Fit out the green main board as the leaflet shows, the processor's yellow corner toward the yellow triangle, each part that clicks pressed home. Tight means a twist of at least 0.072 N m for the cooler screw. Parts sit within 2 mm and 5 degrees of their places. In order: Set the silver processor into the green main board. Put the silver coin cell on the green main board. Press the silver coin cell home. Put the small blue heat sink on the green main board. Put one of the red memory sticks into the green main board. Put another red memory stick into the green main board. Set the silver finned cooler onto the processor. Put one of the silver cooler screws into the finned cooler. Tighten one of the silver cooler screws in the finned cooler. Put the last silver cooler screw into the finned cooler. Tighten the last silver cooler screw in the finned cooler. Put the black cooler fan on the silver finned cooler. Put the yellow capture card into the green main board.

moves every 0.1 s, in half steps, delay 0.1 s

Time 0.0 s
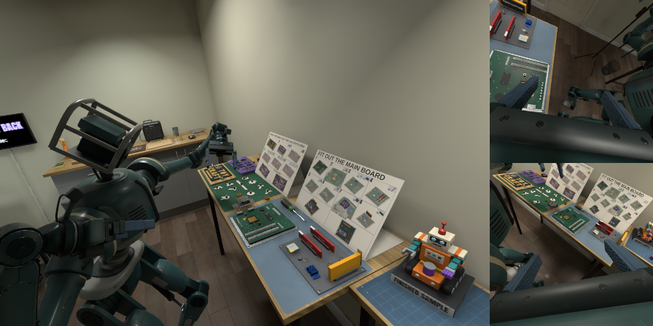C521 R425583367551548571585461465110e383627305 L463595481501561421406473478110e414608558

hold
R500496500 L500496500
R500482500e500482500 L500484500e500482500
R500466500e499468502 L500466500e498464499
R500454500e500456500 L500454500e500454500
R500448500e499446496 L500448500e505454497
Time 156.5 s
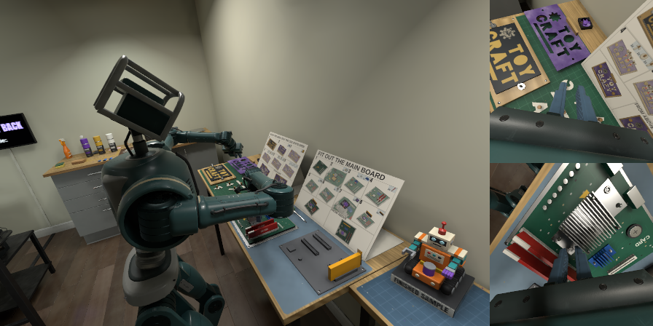C521 R499654462500600501502499600014e514587390 L478620581521575563595500468018e392568547

R501500498500396500500
R500500500500398500500
R500500500501398498500
R500500500501396498500
R500500500498396499500
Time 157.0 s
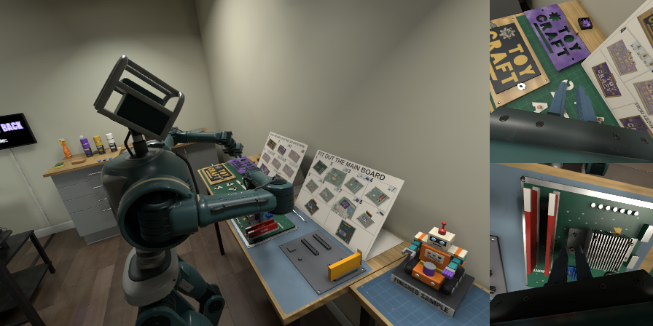C521 R499654462500600501424499565014e515585390 L478620581521575563595500468018e392568547

R500500500498398499500
R500506500500420500500
R500514500500460500500
R500514500
hold
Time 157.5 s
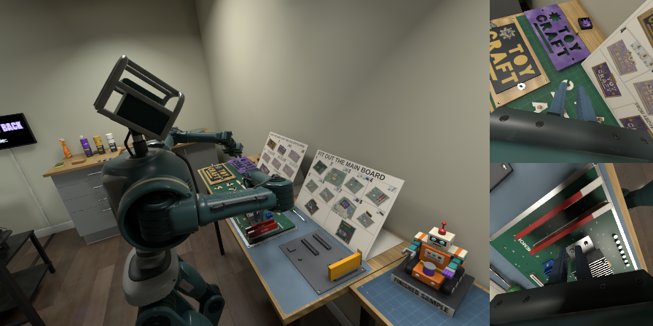C521 R500656462500600500400500495014e514585391 L478620581521575563595500468018e392568547

hold
hold
R500500500500500500486
hold
hold
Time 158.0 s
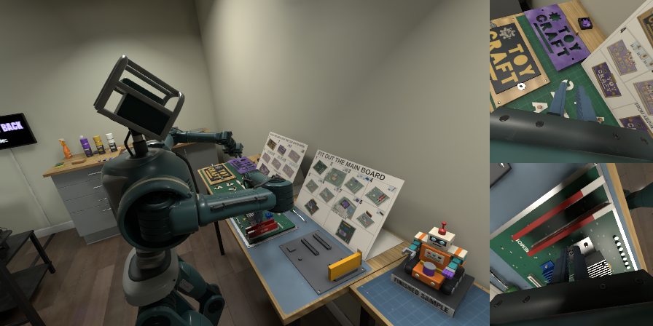C521 R499657462500600500400500495008e514585391 L478620581521575563595500468018e392568547

hold
R502500501500524500500
R502500501500566500500
R502500501500594500500
R502500501500602500500
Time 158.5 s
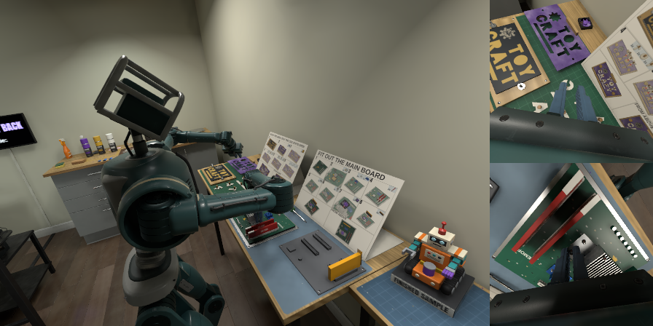C521 R499656462500600500407500536007e514586391 L478620581521575563595500468018e392568547

R502500501500602500500e499516496
R502500501501604498500
R502500501501604498500
R502500501502604501500
R502500501502604501500
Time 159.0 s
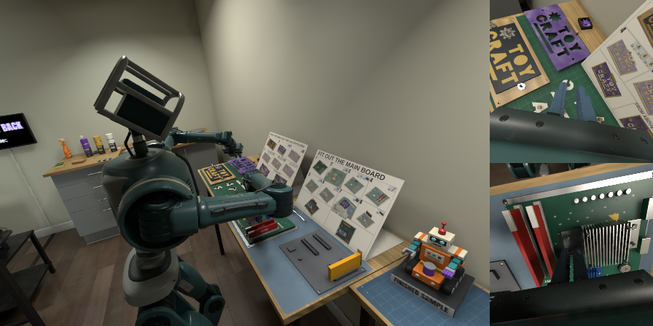C521 R499657462500600500478500597007e514589390 L478620581521575563595500468018e392568547

R502500501500602500500
R502500499500602500500
R502500499500604500500
R502500499500604500500
R502500499500604500500
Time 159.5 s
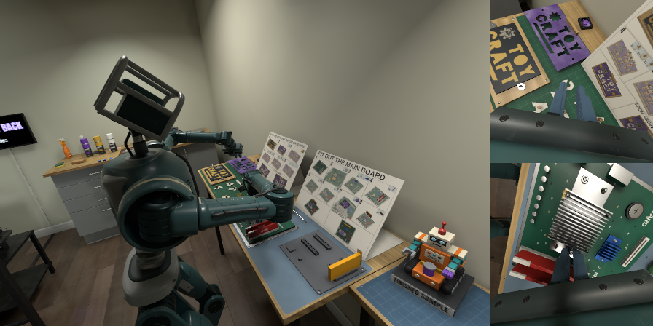C521 R499657462500600500568500573007e513592389 L478620581521575563595500468018e391568547

R502500499500604500500
R502500499500602500500
R502498499498602499500
R502498499498604499500
R502498501500604500500
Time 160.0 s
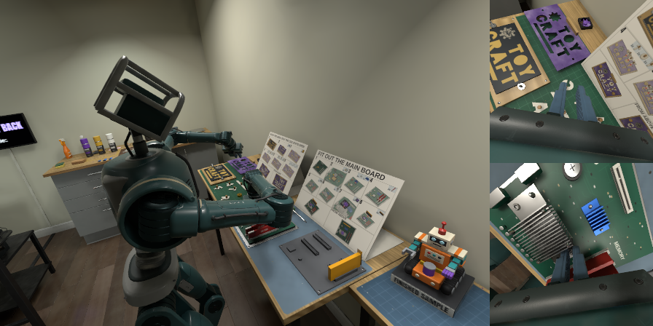C521 R499657462500600500600500495007e513595389 L478620581521575563595500468018e391568547

R502498501500604500500
R502498501500604500500
R502498501500602500500
R502498501500602500500
R500498500501604498500
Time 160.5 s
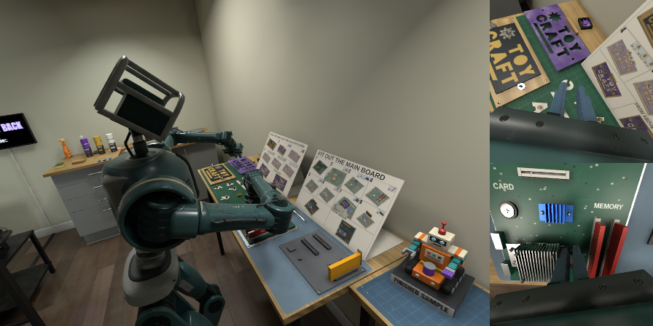C521 R500657462499600500543500410007e511600388 L478620581521575563595500468018e392568547

R500498500500604500500
R499498502502604501500
R499498502502604501500
R499498504502604501500e485528500
R499498504502604501500
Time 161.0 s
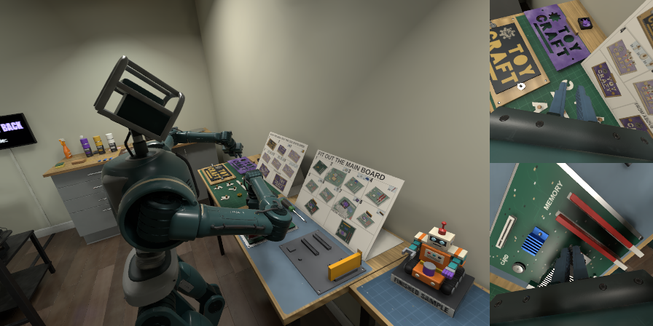C521 R500657462500600500458500409007e510605388 L478620581521575563595500468018e392568547

R498498506502604501500
R500498506502580501500
R501498504502538501500
R503498505502510499500
hold
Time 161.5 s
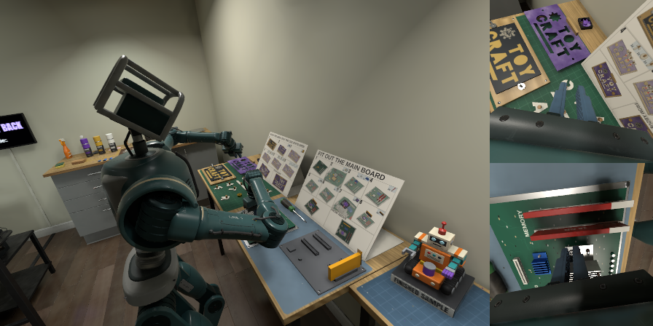C521 R499657462499600500411499454007e506610388 L478620581521575563595500468018e392568547

hold
R503498505502500499510 L500500500500500500540
R503498505502500499507 L500500500500500500540
L500500500500500500540
L500500500500500500540
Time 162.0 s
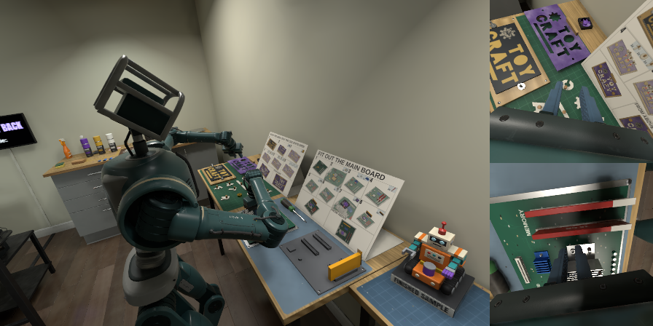C521 R500657462500600500411500454014e506610388 L478620581521575563595500468039e391568547

R498500499 L500500500500500500539
hold
hold
R500500500
hold
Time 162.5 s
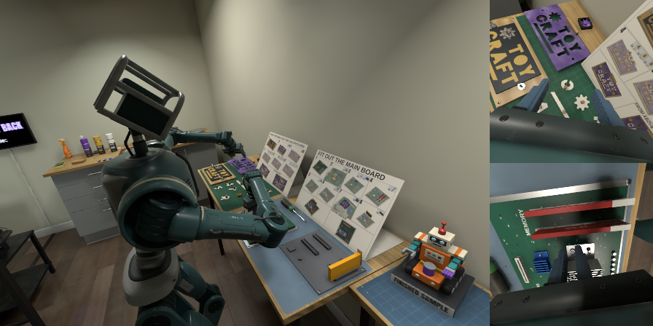C521 R499657462500600501411501454014e506610388 L478620581521575563595500468078e391568547

hold
R500484500
R500454500
R511436482494496498500
R528440452486488492500
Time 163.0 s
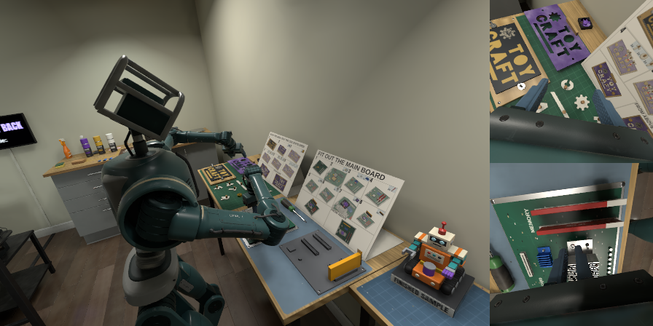C521 R500648461501600499412500453014e508607388 L478620581521575563595500468078e391568547

R543452427482482489500e540438461
R551462412482484489500e547418442
R555468405484486491500e542410431
R555470405485488494500e531414424
R555472405488490492500e519434424
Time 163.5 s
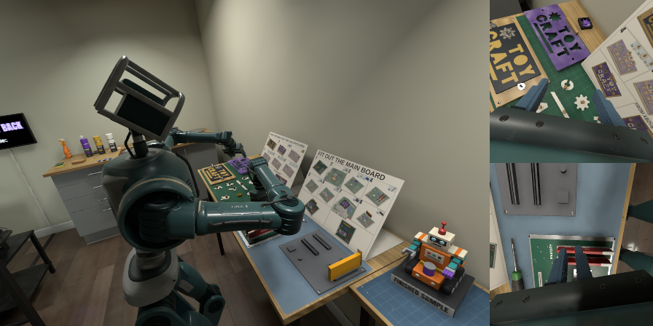C521 R514637438511598486419501441014e519586372 L478620581521575563595500468078e391568547

R555474405488490492500e510446418
R555474405489490493500e503446422
R557474408489492493500
R557476408489492493500
R555478405489490493500
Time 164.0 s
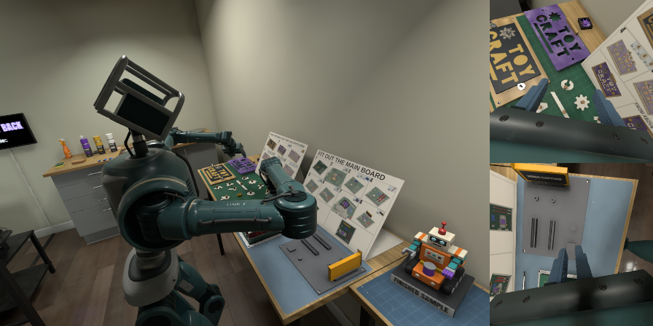C521 R527631415519596479424500435014e519576354 L478620581522575563595500468078e391568547

R557478408492490492500
R557478408492492492500 L500500500
R557478408490492491500
R557480408490492491500
R557482408492492492500
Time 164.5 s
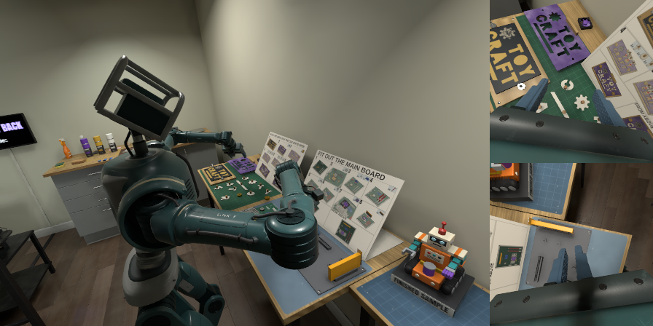C521 R542625389528592473430500428014e513572332 L478620581522575563595500468078e391568547

R557482408492490492500e463490438
R557482408490490491500e461490439
R557484408491490489500e460498443
R557486408491490489500e460502450
R557488408491488487500e459506453
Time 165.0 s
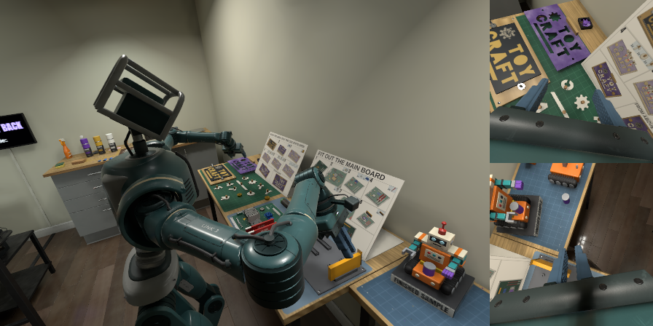C521 R559620360540586469438500422014e501571313 L478620581522575563595500468078e392567547

R554490415490486485500
R547494426490486485500
R537502442490486485500
R528510460490486485500
R517510478493490488500
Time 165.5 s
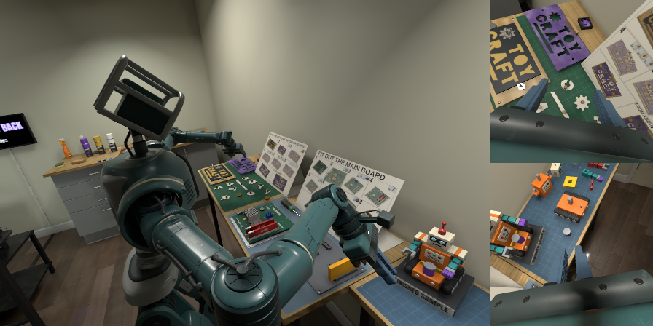C521 R570619343554578467448500415014e493572305 L478620581522575563595500468078e391568547

hold
R502500501
hold
hold
B500501500
B499503499
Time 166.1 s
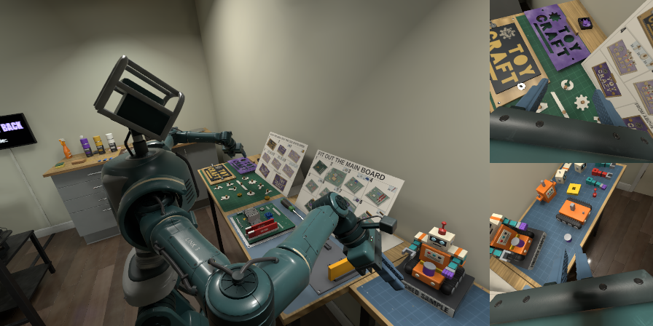C521 R572620341558575467450500413014e491573303 L478620581521575563595500468078e391568547

B499506498
B499509497
B500512496
B500515495
B499518494
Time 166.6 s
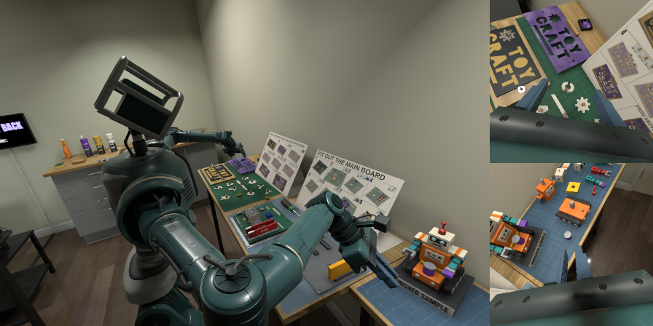C521 R570620343557575467450500414014e488573306 L478620584522575563594500467078e391568551

B498520493
B499522492
B499525491
B499528491
B498530490
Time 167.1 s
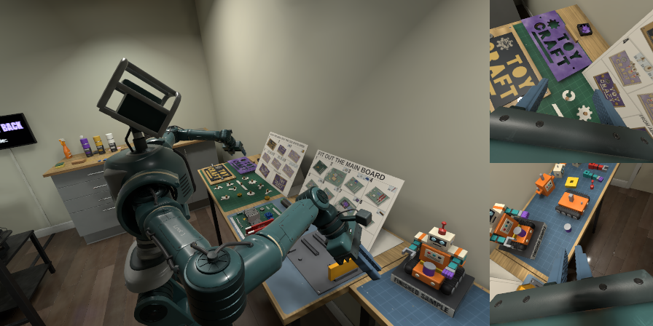C521 R563620349556575465447500415014e481573314 L478620592524575562593500464078e390568562

B498531489
B498533489
B498535488
B498536488
B498537487
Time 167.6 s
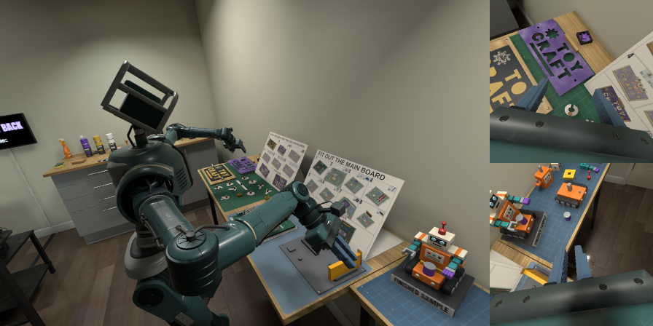C521 R553620359555575463444500417014e470573327 L478620606526575561592500460078e389568579

B498538487
B498539487
B498539487
B498539487
B498539487
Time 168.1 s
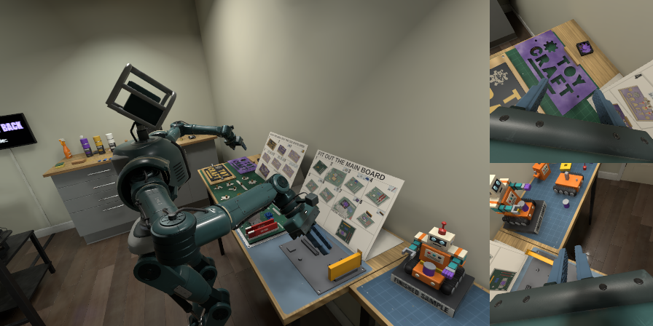C521 R542620371553575460440500420014e457573344 L479620622529575560590500456078e389568599

B498539487
B498539487
B499538487
B499536487
R500500500500498500500 B498535488
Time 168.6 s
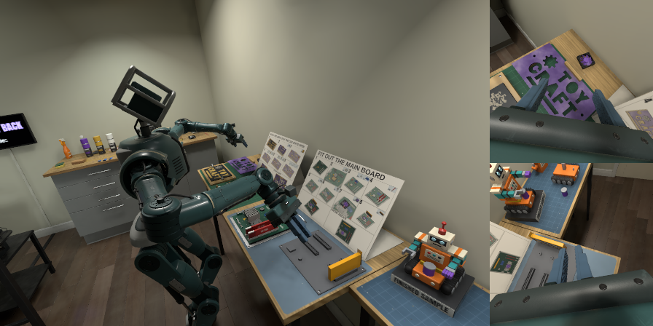C521 R531620386551575457435500424014e443573365 L482620639533575558587500451078e391568623

B498534489
B498532489
B498530489
R501502498 B498528490
B499526491
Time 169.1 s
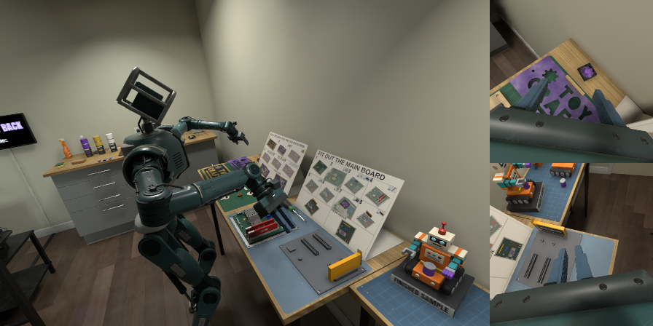C521 R522620397549575455433500426014e434573379 L484620652535575556585500447078e393568640

B499524492
B499521493
B499519494
B499516495
B499513496
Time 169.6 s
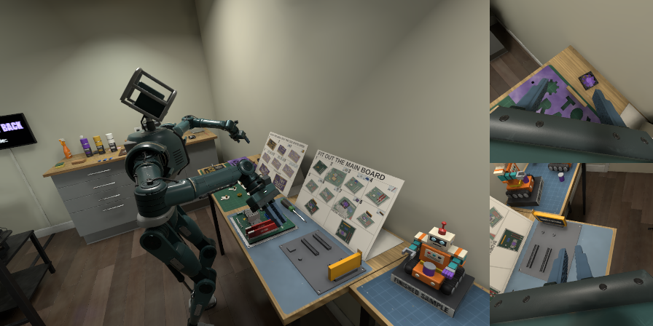C521 R517620404548575454431500428014e429573387 L486620660536575556584500445078e394568649

B499510497
B500507497
B500504498
hold
hold
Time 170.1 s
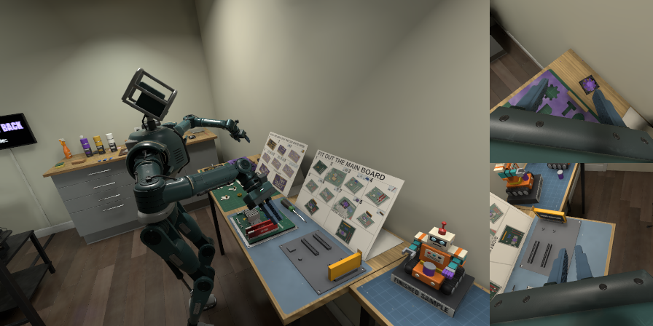C521 R515620407547575453430500429014e427573392 L487620664537575555583500444078e395568653

L518514503499514502500
L538530504498530501500
L546538506497536503500
L548538507497536503500
L550538506497536503500
